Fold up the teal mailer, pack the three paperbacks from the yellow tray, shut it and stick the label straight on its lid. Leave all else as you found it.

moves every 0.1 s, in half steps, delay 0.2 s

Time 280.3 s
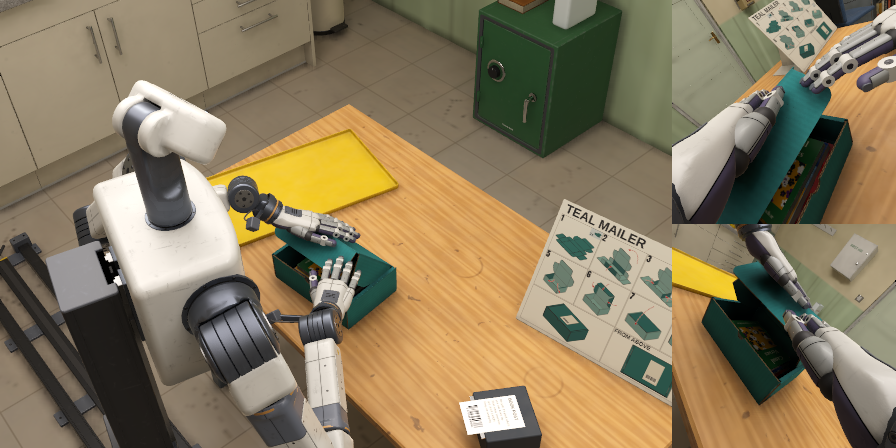C543 R476848553500591541519460590030t556604574i527643597m505654600r483645597l460623585e479825430 L469846590523595479403521492030t555396574i528356596m504347602r482355597l460377585e354808582

hold
Rr503500500 L500500500i500500501
Rm499499502r502500500 L498498499
Rr502501499 Li499501501
Rm499498504 Li499501500
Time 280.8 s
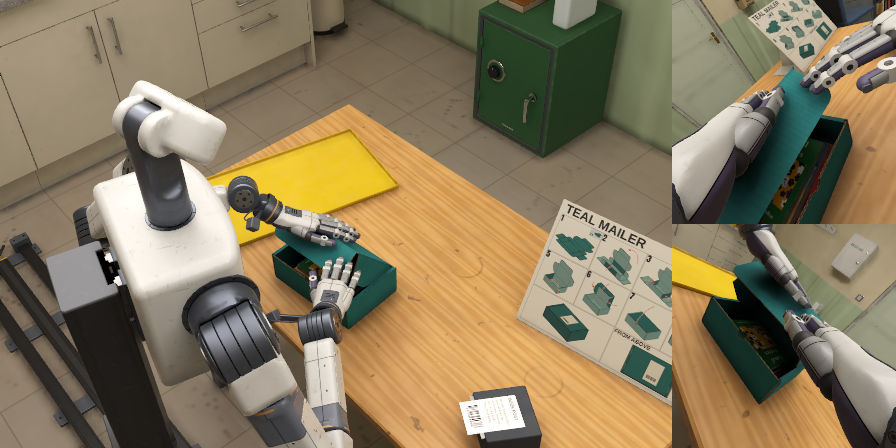C543 R476848553501592540519460590030t556604574i527643597m504654600r483644598l460623585e479825430 L469845590523595480403522492030t555396574i527356596m504347602r482355597l460377585e354808582

Li500501500
Rr502500500
Rm499498502
Rm499497503
R499500502 L499500502
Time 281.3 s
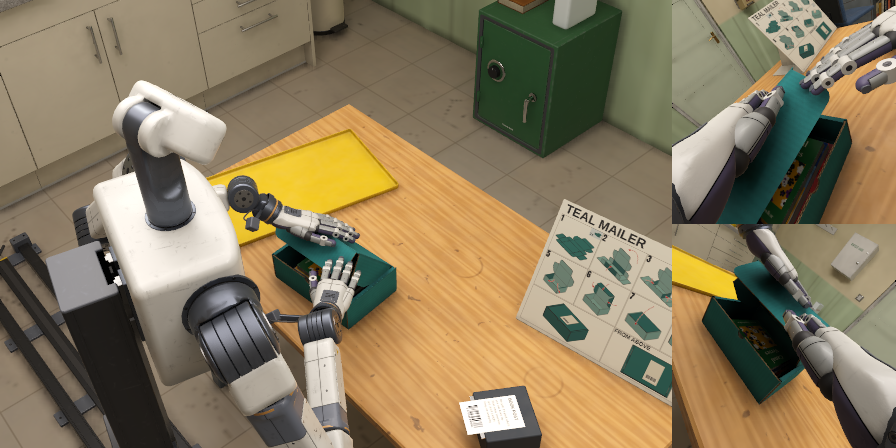C543 R476848553500592540519460590030t556604574i527643597m504654601r483645598l460623585e479825430 L468846590523595480403521492029t555396574i527357597m504347602r482355597l461377585e354808582

R492490506m499498502 L492488506
R484480512498496499500m499497503r502500499 L482476511500498500500
R467476523500494500500 L464468522500496500500
R454482534497492501500m501499501r502501498 L449470530500494500500
R446492539497492501500m501502498r499501499 L438476537500492500500e450458484
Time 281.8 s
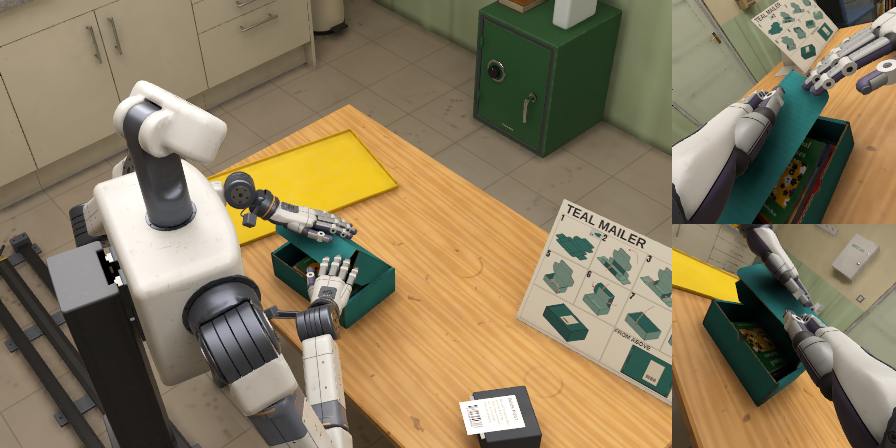C543 R474846554500592540518461590029t556604574i527643597m503652604r483645597l460623585e479825431 L466842591523595480403521491030t555396574i527357597m504347602r482355597l461377585e353806582

R446498539497492501500r498500500 L436484536500492500500e451460476
R454508532500492500500 L446498531500494500500i500500501e462470475
R467514523500494500500 L459508523500496500500i500500501
R481512513 L477510514
L490506505499498502500
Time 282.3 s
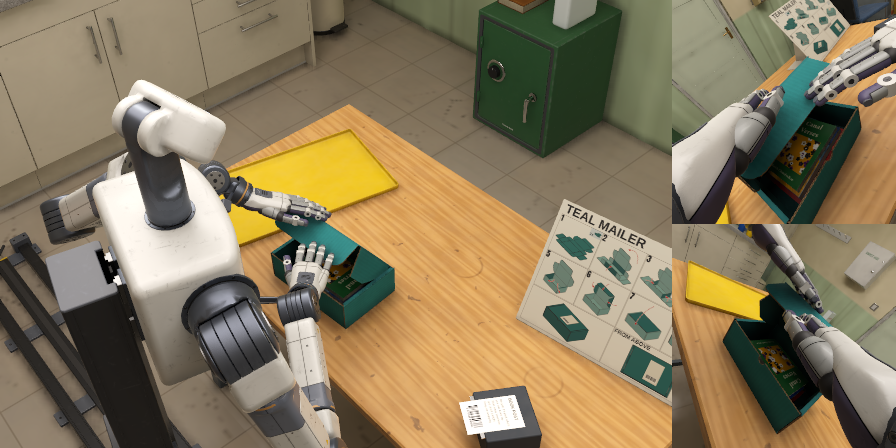C543 R462845563497592539512462592030t556604574i527643597m504653602r483645597l460623585e476828442 L452838600524595481404522485031t555396574i527355595m504347602r482355597l461377585e341797578

Rm501500500r500499501
R500502500 L500502500
Rr500499502 Li499502502
Rr500500501
Li498502503
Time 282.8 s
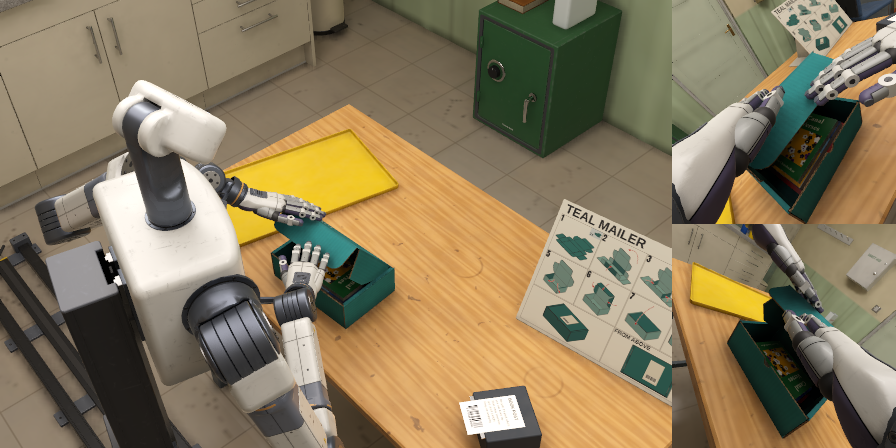C543 R460846564496592539512461592030t556604574i527643597m505654602r483645597l460623585e474828443 L450839601524595481404521484031t555396574i528355595m504347602r482355597l461377585e340795576

Li498503504
R499502502r499500499 L497502501
R494510506497502501500r499501499 L492510504500502500500i499502503
R487518508497504501500r499500500 L486520504500504500500
R485526501497504503500 L484522497i499502502
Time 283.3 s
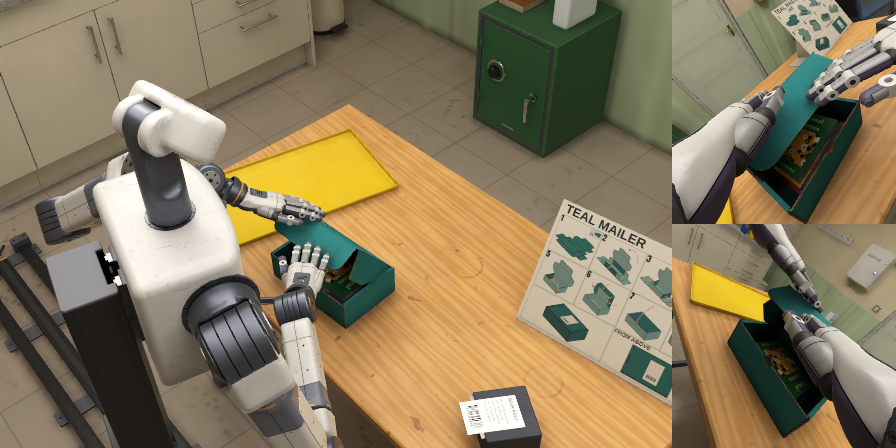C543 R460847564496592539512462592030t556604574i527643597m505654602r483645598l460623585e474828443 L450839601524595481404521484030t555396574i527356597m504347602r482355597l461377585e340795577

R487530494497502503500r499500499e492502493 L484522491i499503503
R492530493496500505500r500500499 L485520487
R495526494494500505500r500499500 L488518490
R500520500494500505500 L495512496i499500499
R503518505494500505500r499500501 L496508499i499500498
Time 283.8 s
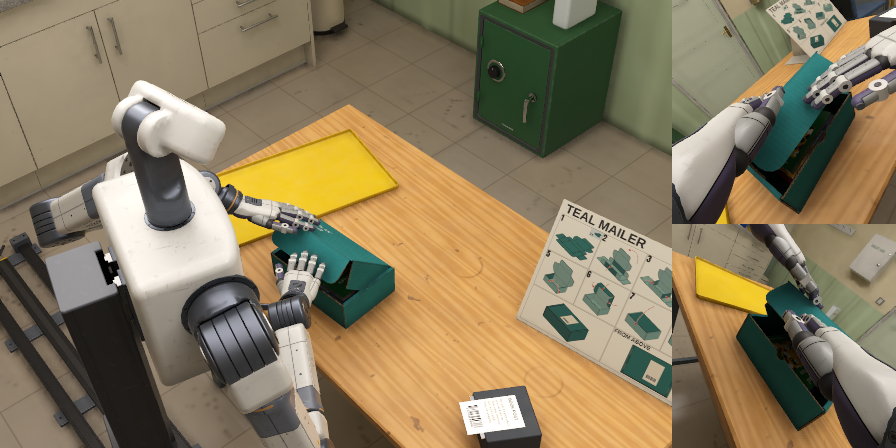C543 R457853563494593537515464592030t556604574i527643597m505654602r483645597l460623585e471829443 L446844599524595481403522486028t555396574i526359600m504347602r482355597l461377585e338795574

R502514507494504506500r498500500 L498506499i499499497
R500512506492506506500r498499501 L496508499i500499496
R499512508492508506500r498498502 L496508499i500497495
R499512508489508507500r498498503 L497506497i500497494
R499512508489508507500r497498503 L499504497i501497496
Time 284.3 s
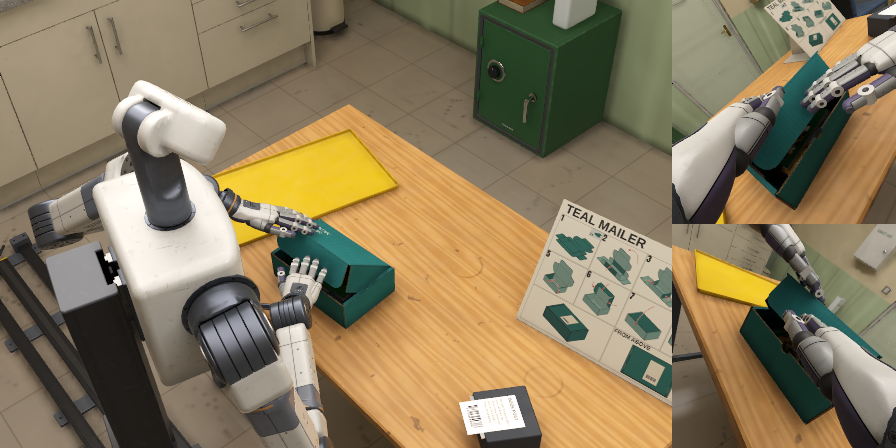C543 R457857564492594533519469593030t556604574i527643597m505654602r483647595l460623585e469829445 L445846598524595481403522486029t555396574i526359599m504347602r482355597l461377585e337795572

R501510509492508506500r497497504 L497506497
R500512506492508506500 L494514494i501499499
R497516503492508506500 L490522491i501500500
R494518500492506504500r497499501 L489528488i501501502
R492522499492506504500 L487530488i501502503
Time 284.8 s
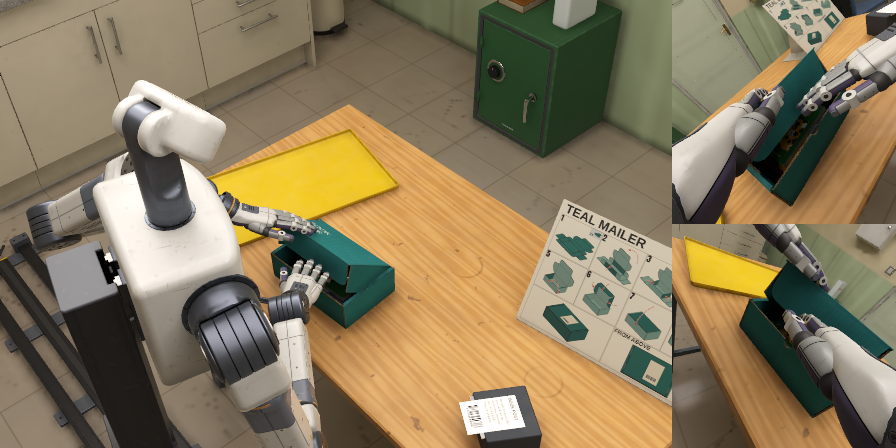C543 R456859565490596527526476594030t556604574i527643597m505654602r483644599l460623585e466830447 L444848597524595481403522486031t555396574i526354593m504347602r482355597l461377585e337794571

R492524498 L487534488i501502504
R494524498497504503500r497500500 L489538488
R495524496 L489538488i501503504m500501501
R493520489r498500499 L490536491i500504505m500501502
R485498462m499500500r499501498 L494530494i500504505l499500500
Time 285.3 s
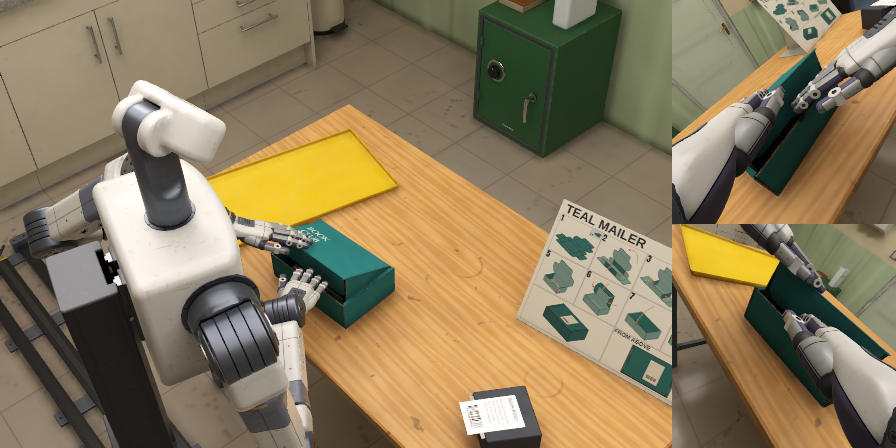C543 R454865565488596523530481593030t556604574i527643597m505653602r482641602l460623585e462831448 L441856594525595481404522486031t555396574i527355595m504346601r482355597l461377585e336795566

R481472435r500502497 L497524497i500503503r500501501
R490454419501502498500r500504495 L497524497i500501502
R507446418501506496500r501503496 L497528497i499501501m499500500r500501502
R529448423506512494500r501502498e498486422 L497532497i499500500
R544452428509520490500r501501500e490482419 L498534499i500499498
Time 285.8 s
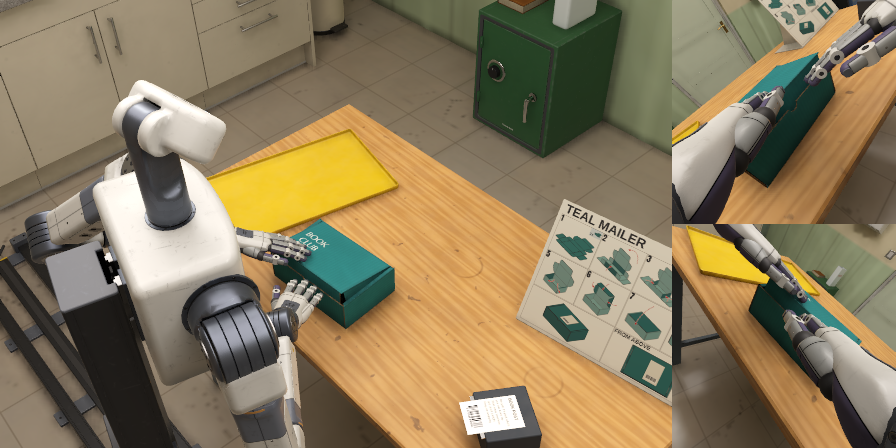C543 R452860552489596524531480593029t556604574i527643597m504653602r481644598l460623585e460830437 L439863593525595481404522486029t555396574i527358599m504346602r482354596l460377585e336797564

R554460435512524487500r501500501 L500532500r500502502
R554464442513526485500 L500530500i500498498m500501501r500503503
R550470447513526485500 L499526497
R546474454511522487500 L497522497m500501501r499502502l501500501
R539480464508518488500 L497520497m500501501r499504504
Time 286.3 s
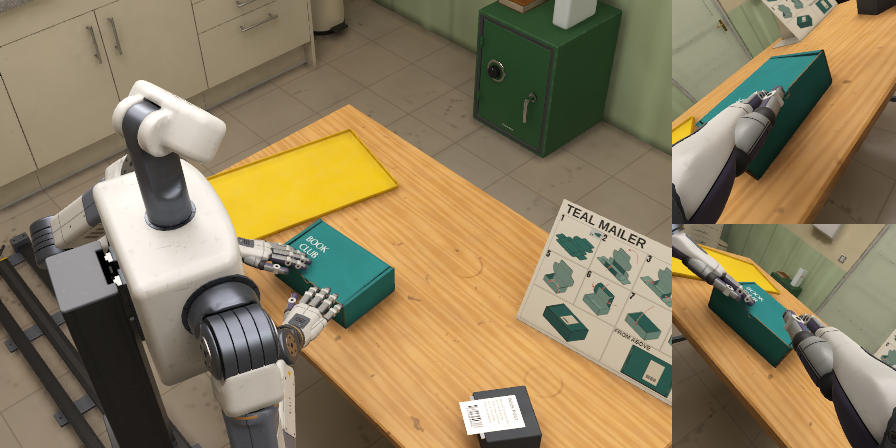C543 R465848534505593535546466582029t556604574i527643597m504653602r482645598l460623585e454825415 L439870593526595482404523486031t555396574i527356597m504345600r483353595l460376584e339800563

R531486474507514492500 L498514499r499505506
L502502501496502507500m500503504r499505506l500502502
L503490503m500504505r498505506l500502503
R501500503 L508478507r498506507l500503503
L510468509r498506507
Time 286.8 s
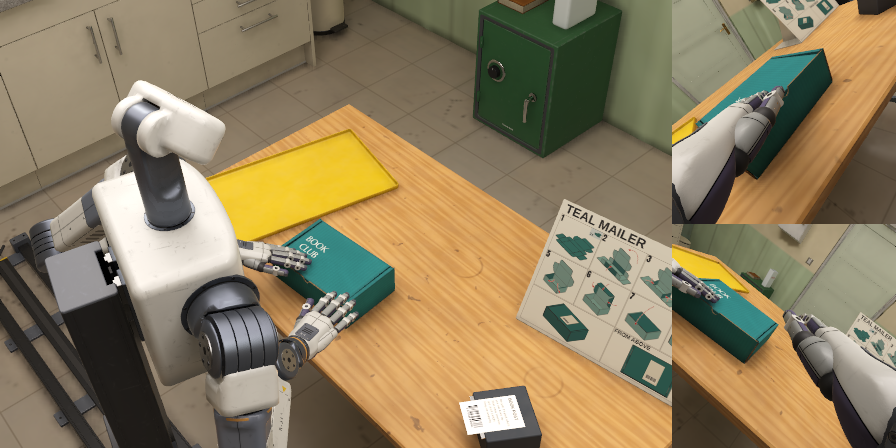C543 R471845528514591539552459575029t556604574i527643597m504653602r482645598l460623585e449822408 L439870593526595482404524486031t555396574i527356597m504346601r483354595l460377585e339800562

L510464509l500500499
L506470508m500499499r500499499l500499499
L505482504r501497496
Lr501496496
Lr501498498
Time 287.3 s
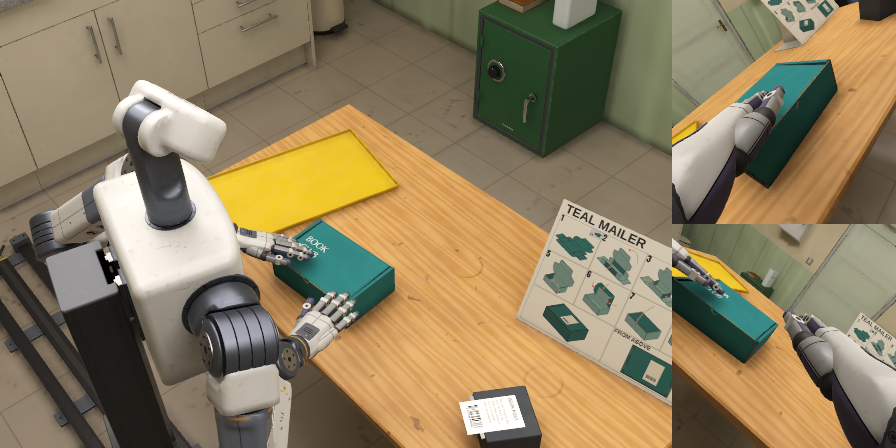C543 R471845528514591539552460575029t556604574i527643597m504653602r482645598l460623585e449822408 L441863594524595481403522486030t555396574i527356597m504347603r481358601l460377585e338798566

hold
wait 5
R498498499i500500501
Rt512491506i499495507m501497503r500498502
R500500500t523465523i498483517m501486512r501476517l500491508
Rt512435540i497473522m502469520r504424517l506456520
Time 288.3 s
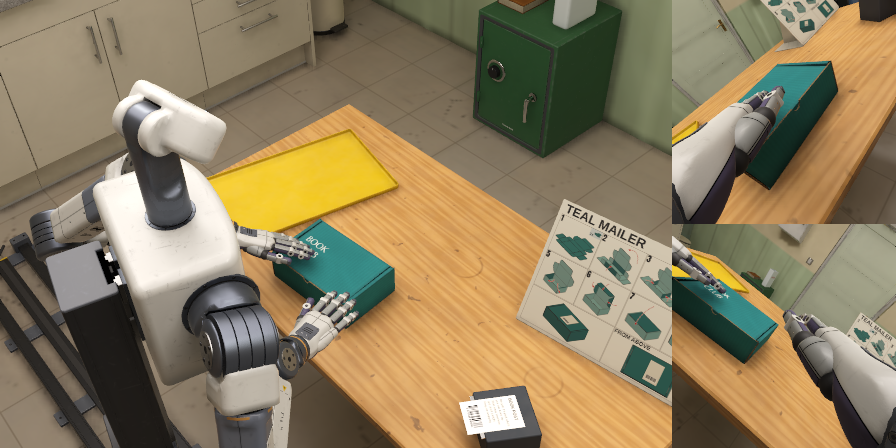C543 R471845528514591539552460575030t556604574i527643597m504653602r482645598l460623585e449822408 L441863594524595481403521486030t555396574i527356597m504346602r482355598l460377585e338798567

Rt475413544i498473518m502464518r507402481l516424500
Rt445417529i499481511m501468511r507425453l517430470
Rt447445511i499488506l506459459
Rt471472499m500492501r501495481l505490473
Rt492489497r500499493l504500490
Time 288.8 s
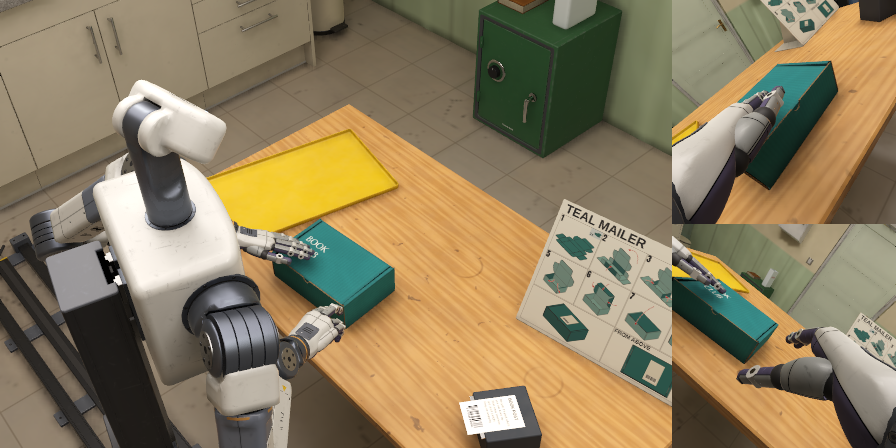C543 R471845528514591539552460575091t538505626i524611622m506611625r490541580l473541578e449822408 L441863594524595481403521486030t555396574i527356597m504346602r482355598l460377585e338798567

R503500497501502498500t494507500i500493501m500492500r500500495l502501496 L501500503500502500500
R512500487503506497500t495513501i500488501m500488500 L503498511502506501500
R524498476506512494500t496514501m500488500e484486476 L505496523504514499500
R537498463509518490500i500494499m500488500 L509492532506520500500
R548498454512522487500t500505500i500493499m500488500 L512490542508526501500
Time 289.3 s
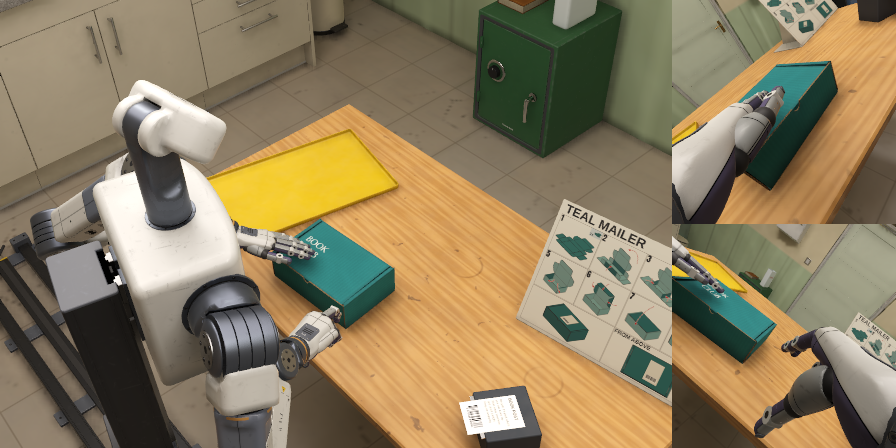C543 R472845527516590539553458574089t516495624i523598627m506600625r490540566l479539560e448822407 L442863595523595481403521488030t555396574i527356597m504346602r482355598l460377585e338798568

R557500445513526485500t500503499i500491500m500488500 L514490549508530501500
R563498440516530484500t500501498i500490500m500488500e429470471 L513488550509532499500
R564498438516532482500t500507499i500489500m500495500e421472483 L515488553511534499500
R564498438516532482500t500509500i500495500m500495500 L517488554511534499500
R564500438516530482500t500510500i500495500m500497500 L517488554511534499500
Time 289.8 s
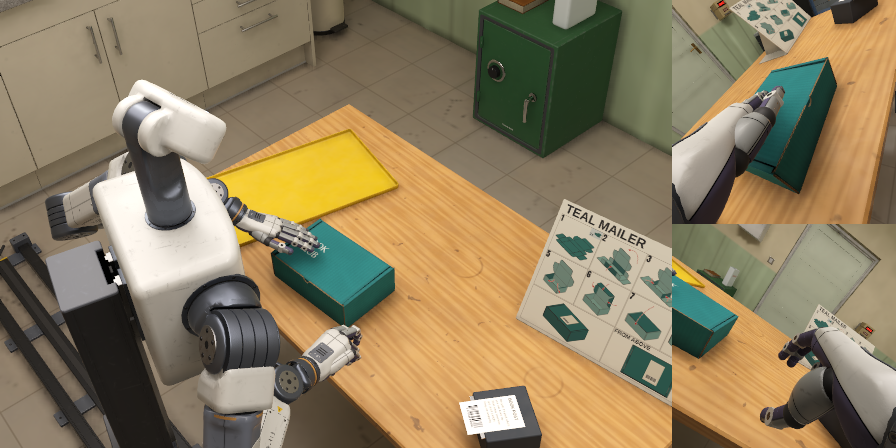C543 R487844514536582544561444555060t515506625i523582626m506579625r490540566l479539560e433814398 L444860607519597483404522515030t555396574i527356597m504346602r482355598l460377585e345797585

R566500439516530482500t500504500i500497499m500495499l500500499e446488510 L515488553511534499500
R566500439516530482500t501515498i500489498m500490498r500501498l500500498e478494503 L515488553511536499500
R566498439516532484500t500504499i500497499m500498499r500501500l500499500e508500496 L517488554510534501500
R567498440516532482500t500515497i500494499m500495499r500501498l500500498e521504494 L517486554510534501500
R569502442517530480500t499495501i500505501m500505501r500500501l500500501e530510499 L515486553511534499500
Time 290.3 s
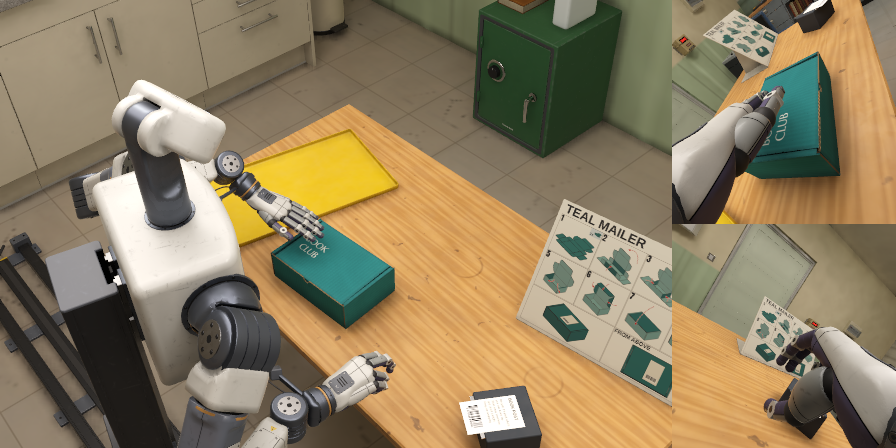C543 R502843500556571543563430533040t516518624i523574625m506573625r490540565l479539559e423811399 L448858619516598486411520542030t555396574i527356597m504346602r482355598l460377585e354796597

R568520450516526478500 L514488549509532499500
R567538460514522477500 L511490543508528501500
R561556480509514478500 L510492535506522500500
R554564494504506480500 L509494526506516500500
R547560502 L504498514
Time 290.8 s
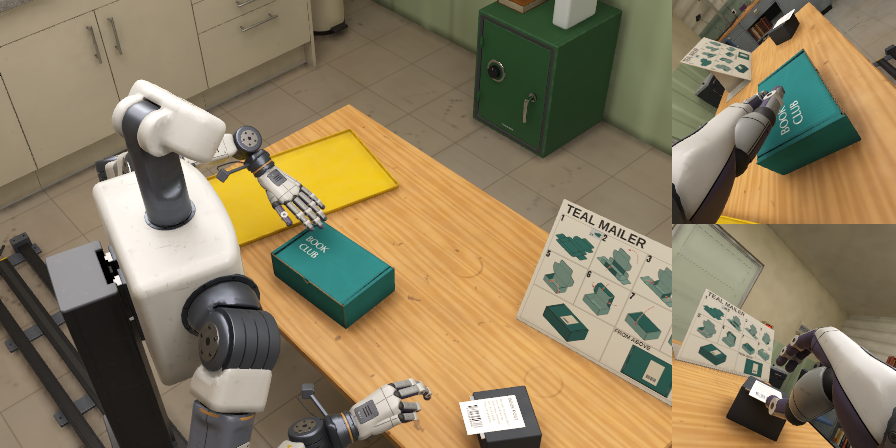C543 R522847486578552535553415507041t515519625i523575625m506575625r490540566l478539560e434816401 L451854633512599491428515568030t555396574i527356597m504346602r482355598l460377585e368793610

R543546503499500496500
R536532505
R526522504 L500500500500500500500
R514512502
hold
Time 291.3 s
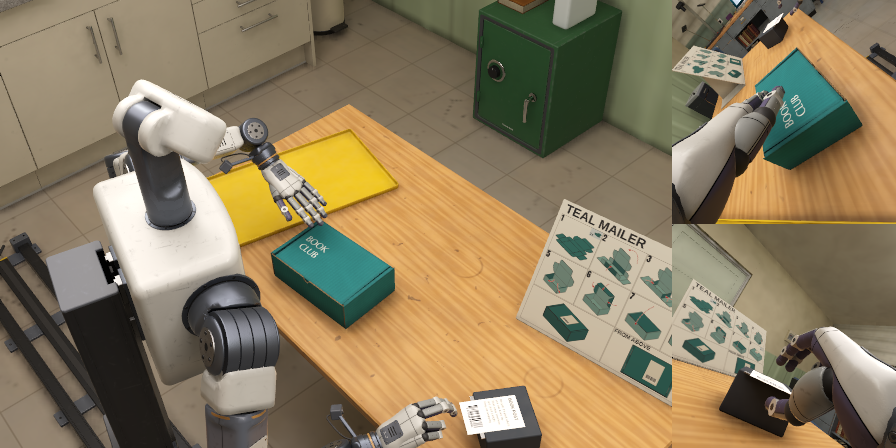C543 R532859486582545535546411505042t515518625i523575625m506575625r490540566l478539560e444820406 L452854635512599492432514572030t555396574i527356597m504346602r482355598l460377585e370793612

R500502500
R500500500
hold
hold
R508502501t500507500i500495500m500496500
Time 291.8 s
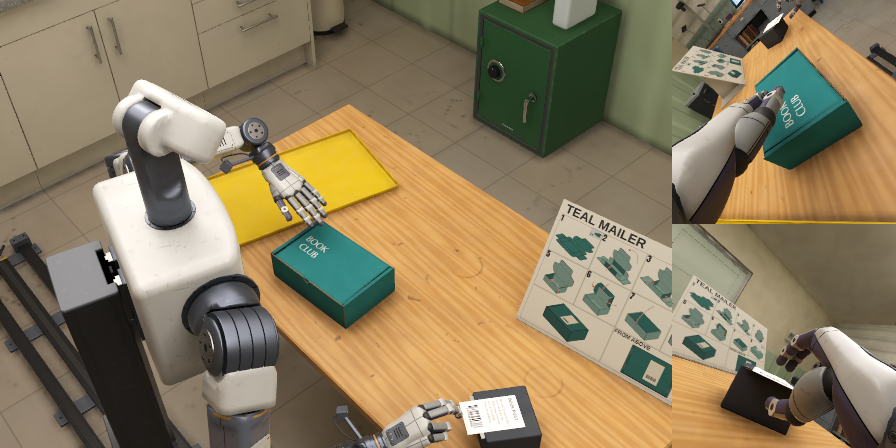C543 R534860487582545535547412505042t515518625i523575625m506575625r490540566l478539560e445821407 L452854635512599492432514572030t555396574i527356597m504346602r482355598l460377585e370793612

R516504501
R529506503t500507500i500495500m500496500
R534506505t500506500i500495500m500496500
R532506504t500505500i500495500m500496500
R528502505t500505500i500495500m500496500
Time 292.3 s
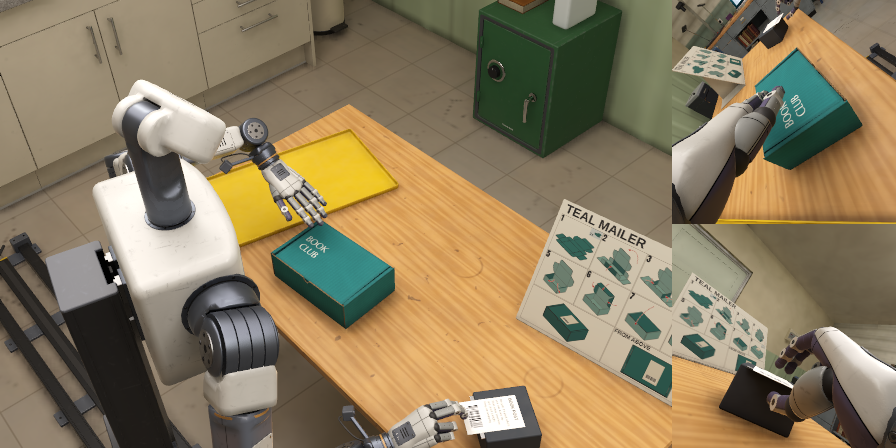C543 R538861487582545535547412505030t515525625i523570625m506571625r490540566l478539560e447822408 L452854635512599492432514572030t555396574i527356597m504346602r482355598l460377585e370793612

R520500502t500505500i500495500m500496500
R516498503t500505500i500495500m500496500
R508500501t500505500i500495500m500496500
Rt500505500i500495500m500496500
Rt500505500i500495500m500496500
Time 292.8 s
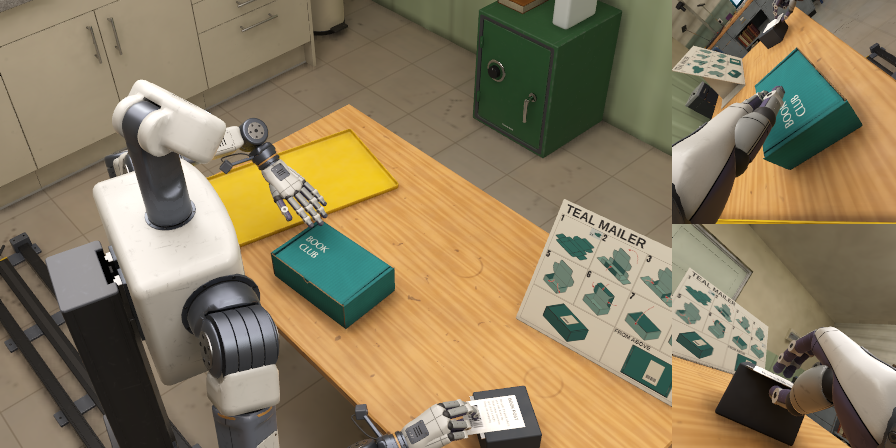C543 R544861488582545535547412505015t515533625i523562625m506564625r490540566l478539560e452823410 L452854635512599492432514572030t555396574i527356597m504346602r482355598l460377585e370793612

R500500500t500505500i500495500m500496500
Rt500505500i500495500m500496500
Rt500505500i500494500m500496501
Ri500499499m500495500
Rt500502499m500497500
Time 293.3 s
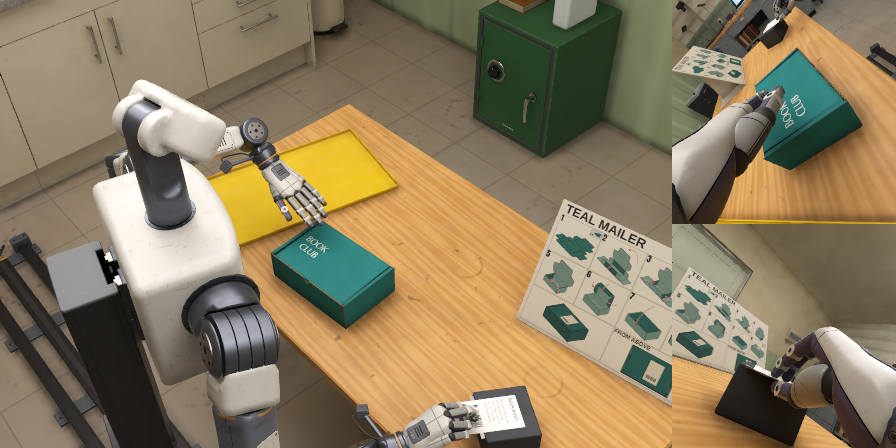C543 R544861488582545535547412505002t515540625i524555626m506558625r490540566l478539560e452823410 L452854635512599492432514572030t555396574i527356597m504346602r482355598l460377585e370793612

Rt501509497i499495498m500497498l501500499
Rt501514494i498491497m500495496r500500497l501500497
Rt502519492i498489496m499492495
Rt501517493r500500497
Rr500500497l501500498
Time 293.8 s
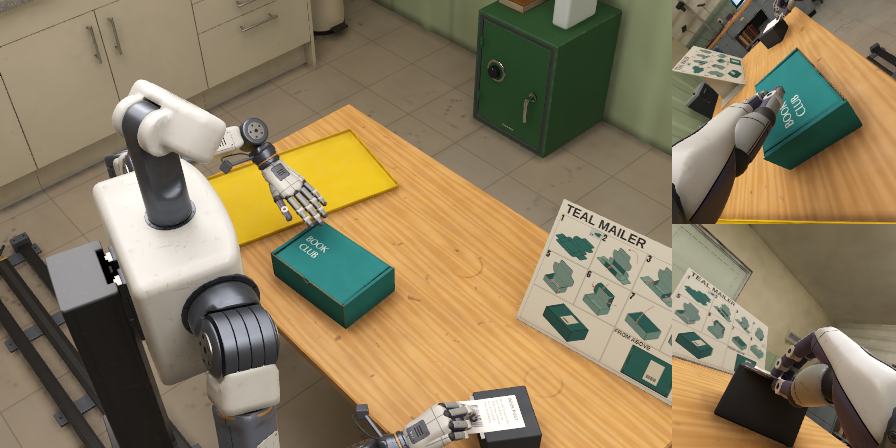C543 R544861488582545535546412505000t515542624i524554626m506557625r490540564l479539558e452823410 L452854635512599492432514572030t555396574i527356597m504346602r482355598l460377585e370793612

R500500500l501501498
R500496500t502515494r500500497l500500498
R498490499r500500497l500500498e488500498
R494482498l500500498
R494458498m500494498r500501497l500501498
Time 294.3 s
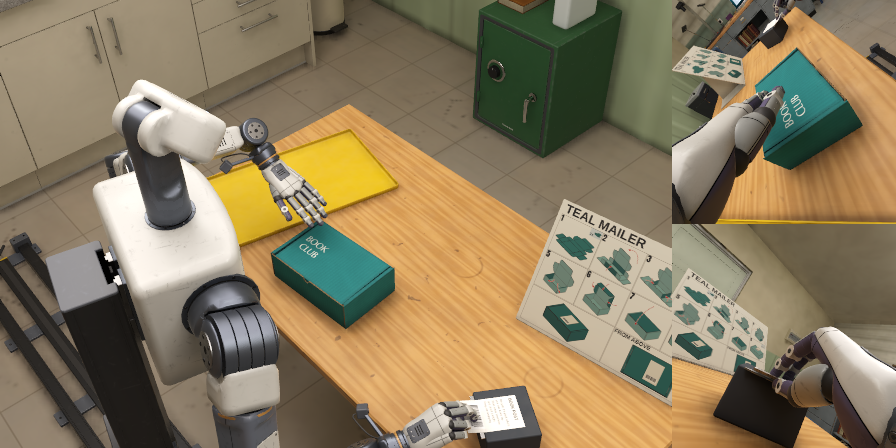C543 R544860488582545535547412505000t515543624i524553625m505555624r491540560l479540554e451823410 L452854635512599492432514572030t555396574i527356597m504346602r482355598l460377585e370793612

R498426499 L498498499
R503402505
R498398518502496501500i497490497m500494497r499501499l500501499
R483418539501492498500e474502509
R465448562501488498500e478510524
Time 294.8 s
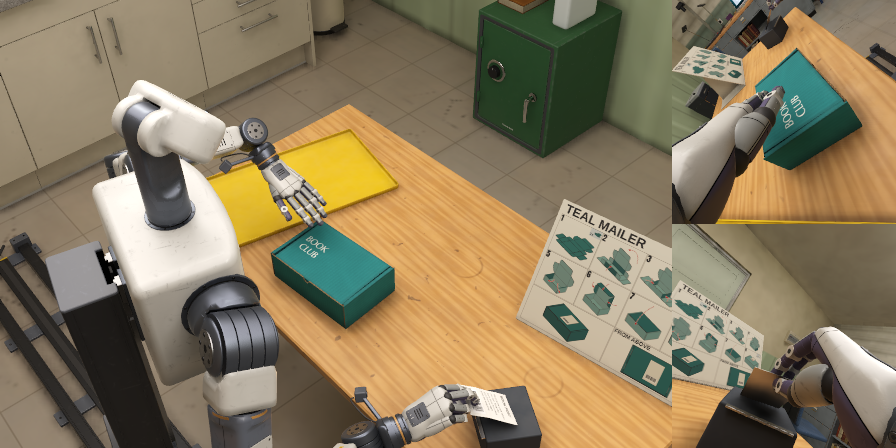C543 R544845489582546535547412505000t515543624i524553625m506555625r491541557l479541552e447821407 L452854635512599492432514572030t555396574i527356597m504346602r482355598l460377585e370793612

R449476580501486498500r500501499l500501499
R445492587501484498500
R444500591501484498500
R445504587500484500500
R442502589502484501500
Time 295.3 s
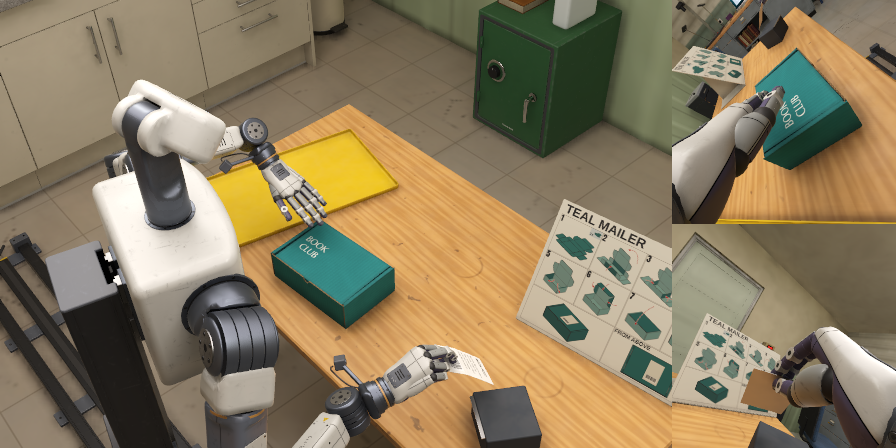C543 R533835506578545544545411510000t515543624i524552626m506555624r490542556l478542551e442823412 L452854635512599492432514572030t555396574i527356597m504346602r482355598l460377585e370793612

R442502589502482501500e496516541
R442502591501482498500e496514545
R442502589501482498500e498514546
R442502589500484500500
R442502589500484500500
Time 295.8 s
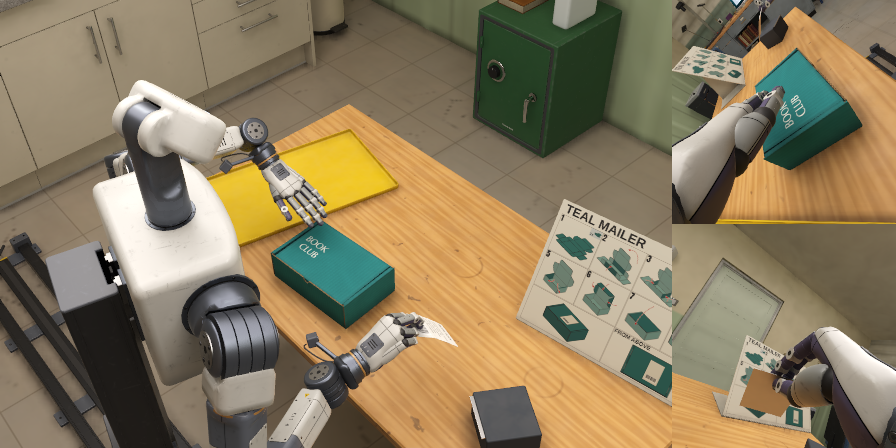C543 R519836529571544555543411516000t515543624i524552626m506555624r490542556l478542551e441827422 L452854635512599492432514572030t555396574i527356597m504346602r482355598l460377585e370793612

R442500589500482500500
R442502589500482500500
R444500589500482500500e501506555
R442500589500484500500e501506557
R442502589500484500500e505504558
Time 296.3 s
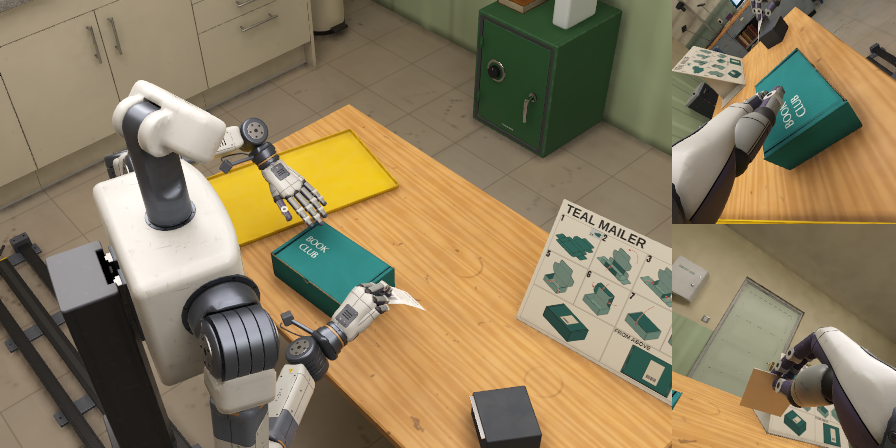C543 R504836552563544564540411522000t515543624i524552626m506555624r490542556l478542551e442830435 L452854635512599492432514572030t555396574i527356597m504346602r482355598l460377585e370793612

R443502587501484498500e507502559
R444500589503482499500e519500559
R444500589502482501500e542500560
R446502586500484500500e557498558
R450502579500486500500e557496558
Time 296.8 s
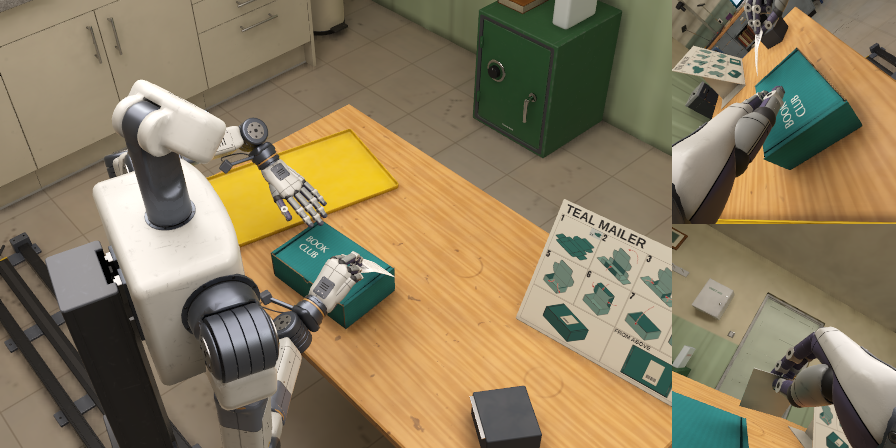C543 R489836575554542573536410526000t515543624i524552626m506555624r490542556l478542551e443831450 L452854635512599492432514572030t555396574i527356597m504346602r482355598l460377585e370793612

R458502566500486500500e548492553
R467500552500488500500e538490546
R479500533e526492529
R489500515e514496515
hold
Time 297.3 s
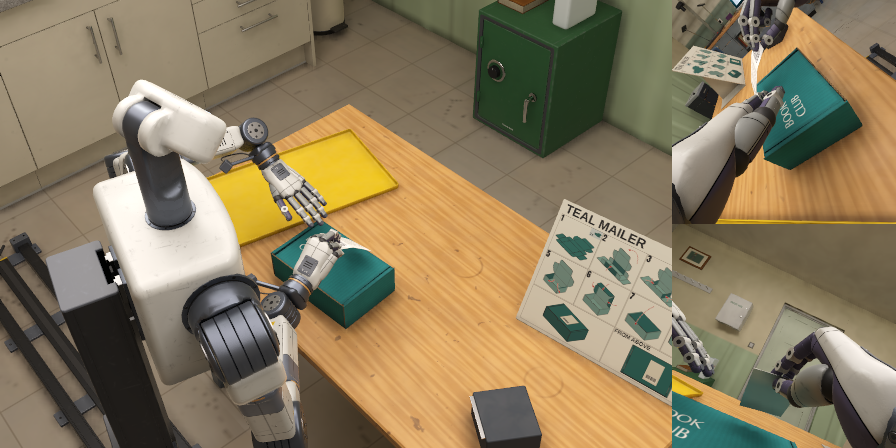C543 R478837592546542578532410530000t515543624i524552626m506555624r490542556l478542551e456829464 L452854635512599492432514572030t555396574i527356597m504346602r482355598l460377585e370793612

hold
hold
Re515498500
Re544494506
Re568488511
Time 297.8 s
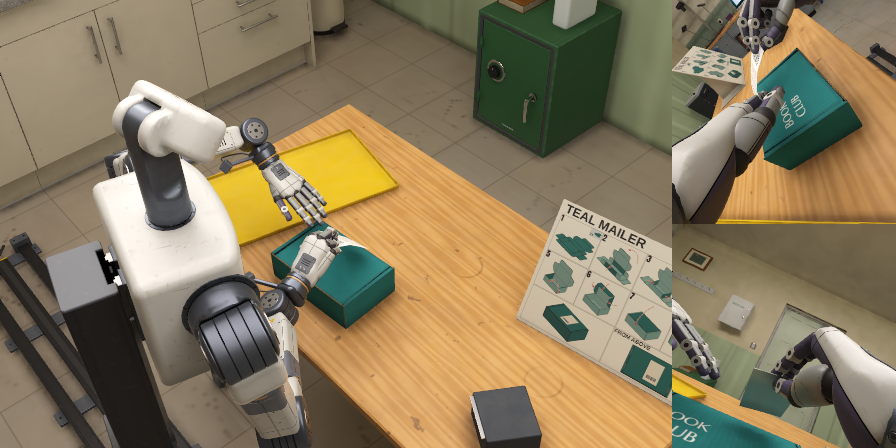C543 R477837593545542579532410530000t515543624i524552626m506555624r490542556l478542551e458829466 L452854635512599492432514572030t555396574i527356597m504346602r482355598l460377585e370793612

R502500501e576482518
Re574476524
Rt501514494i497490495r500501500e573470527
Re569466533
Re566462536
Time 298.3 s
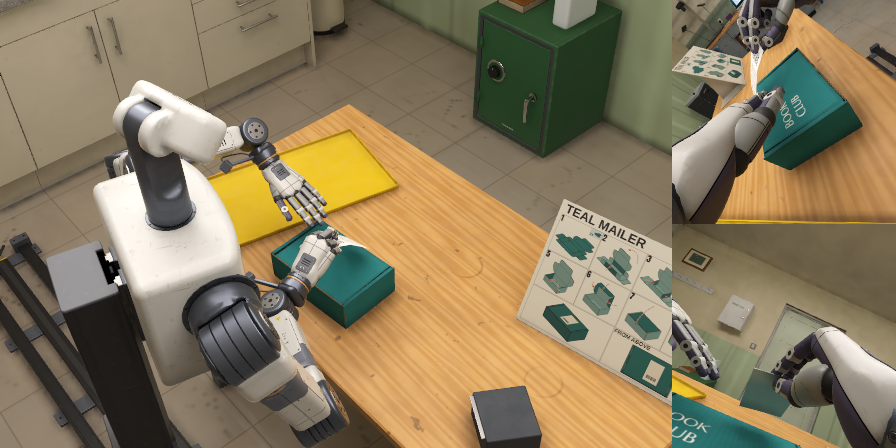C543 R477837593545542579532410530000t515543624i523552626m506555624r490543556l478542551e476824471 L452854635512599492432514572030t555396574i527356597m504346602r482355598l460377585e370793612

R499500502e561458540
R498504499499500502500e542466534
R498508499501500503500e518480523
R494512498505502506500e496496511
R493514496508504507500
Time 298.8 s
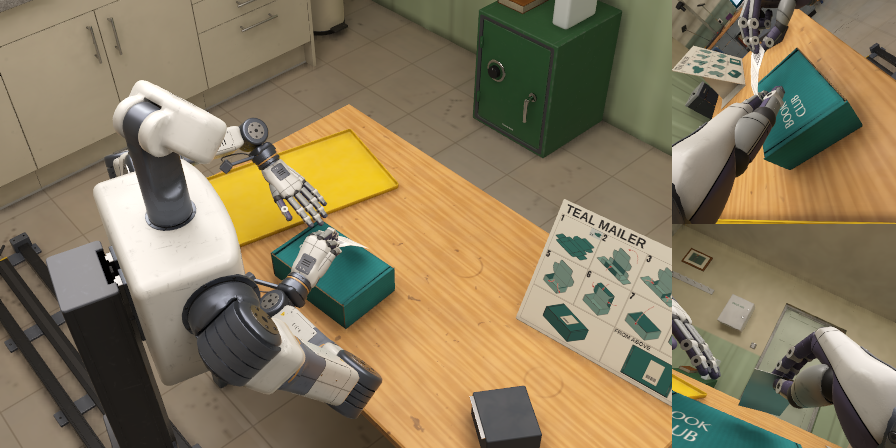C543 R477838593545542579533410529000t515543624i523552625m506555624r490543556l478542551e488816479 L452854635512599492432514572030t555396574i527356597m504346602r482355598l460377585e370793612

R493520496508504509500
R493524496510504509500
R495522496508504507500
R496520499
R498516499
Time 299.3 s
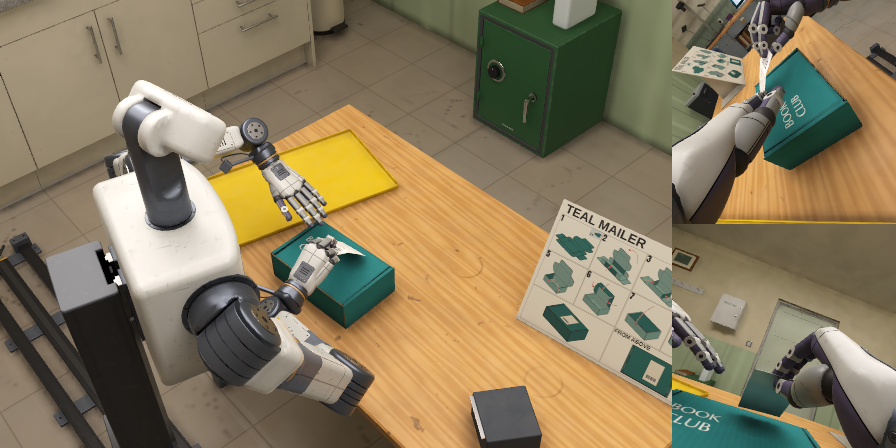C543 R476842592545540580539411522000t515543624i523552625m506555624r490543556l478542551e484817480 L452854635512599492432514572030t555396574i527356597m504346602r482355598l460377585e370793612

R498512499
R495514494
R492520491
R492518493
hold
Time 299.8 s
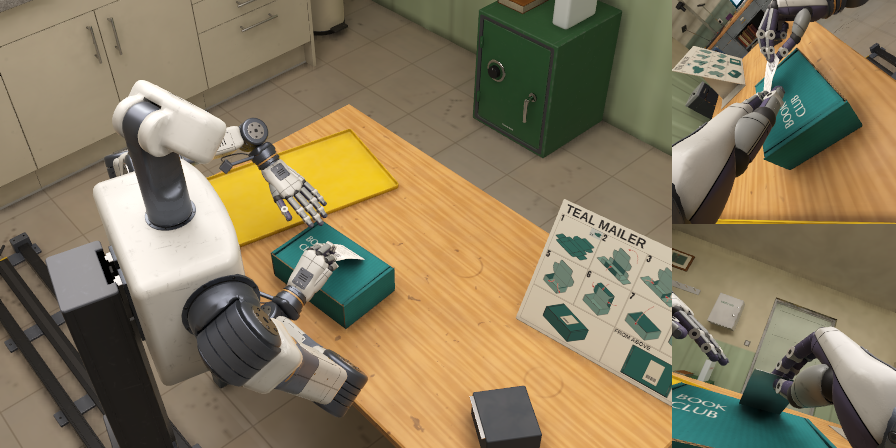C543 R475846591545539580540411521000t515543624i523552625m506555624r490543556l478542551e481819480 L452854635512599492432514572030t555396574i527356597m504346602r482355598l460377585e370793612

hold
hold
L512506487
L522512476
L519510479
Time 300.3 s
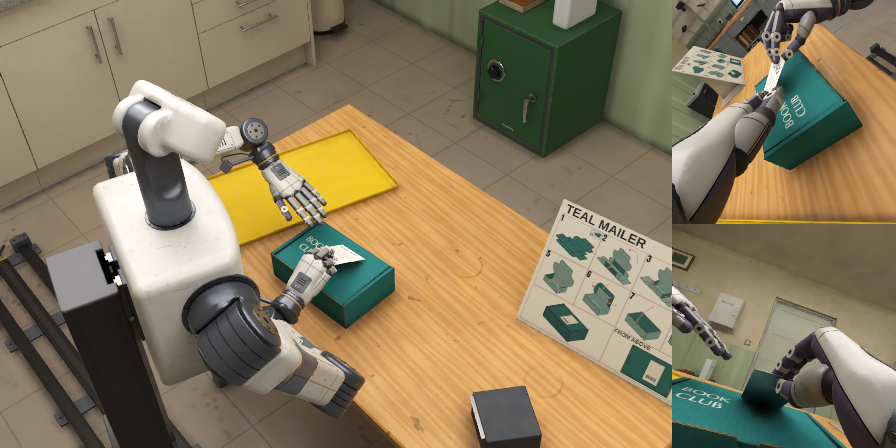C543 R474847591545539580540411521000t515543624i523552625m506555624r490543556l478542551e480819480 L453854635512599492432514572030t555396574i527356597m504346602r482355598l460377585e370793612

L507504490
hold
hold
hold
hold
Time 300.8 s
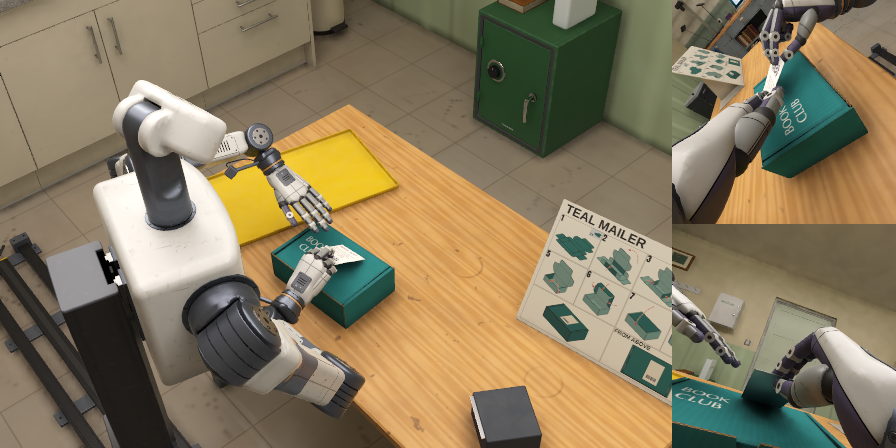C543 R474847591545539580540411521000t515543624i523552625m506555624r490543556l478542551e480819480 L455855632512599492432514572030t555396574i527356597m504346602r482355598l460377585e371795611

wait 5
L500500500499500502500
hold
hold
R501500498 L500500500
R504500495 L503500497 B500501501
R507500492 L509500492 B500503502
